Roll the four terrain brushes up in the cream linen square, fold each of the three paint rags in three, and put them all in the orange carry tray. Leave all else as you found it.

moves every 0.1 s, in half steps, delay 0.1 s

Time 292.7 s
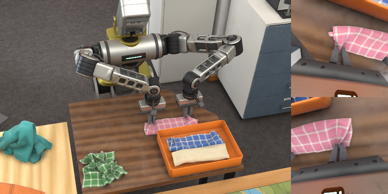C543 R513842579500600500404500473005e447760577 L555842590500600499404500473009e606776640

R508506501
R506508501
R504508502
hold
hold
R500498500496498498512
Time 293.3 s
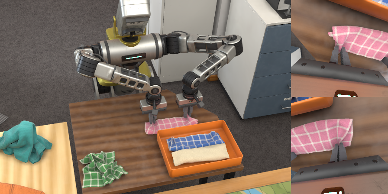C543 R514842579500600499404499473002e448760577 L555842590501600499404500473009e606776640

R499488498492498496528
R499486498487500495500
R500488500481500494508
R498496501479500495500
R497502500482500495500
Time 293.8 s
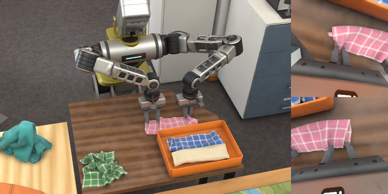C543 R514840579504599487404500473038e446756580 L555842590500600500404500473009e606776640

R499508498489500495500
R499510498496500498500
R499510498
R500508500
R500506500
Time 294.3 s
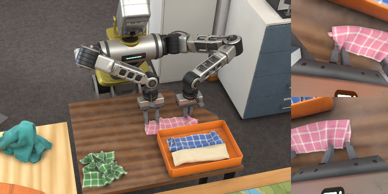C543 R513842579506598481404500473038e447753581 L555842590500600500404500473009e606776640

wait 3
R502506499
hold
R500506500500500500497
R502506499500500500494
R503508500
R504506502502500499495
